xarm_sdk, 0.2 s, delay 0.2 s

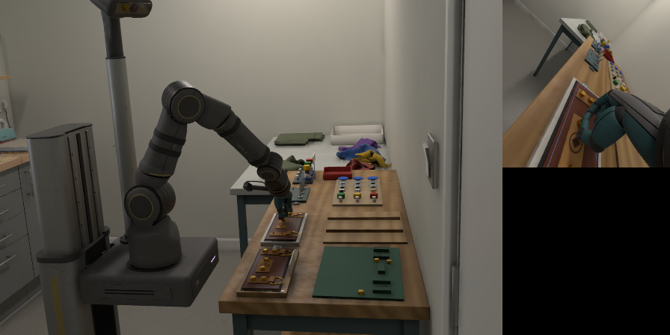R 350 288 24, 1 1 -100, 26 97 1, 0, tips 15 35 89, 16 42 90, 5 37 54. Base. Camera 585 -1309 546, -19 96 -22, 98 19 -6
arm.set_servo_cartesian([350.0, 288.5, 24.2, 179.1, 0.2, 165.1])
arm.set_gripper_position(0)
arm.move_thumb(14.6, 34.7, 88.7)
arm.move_index(16.5, 42.3, 89.6)
arm.move_middle(5.5, 36.8, 53.9)
base.move(0.0, 0.0, 0.0)

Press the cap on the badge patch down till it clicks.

arm.set_servo_cartesian([353.8, 279.8, 39.8, 180.1, 0.2, 165.2])
arm.set_gripper_position(61)
arm.move_thumb(14.6, 23.5, 91.7)
arm.move_index(14.4, 55.2, 91.6)
arm.move_middle(5.5, 36.8, 60.8)
base.move(0.0, 0.1, 0.0)
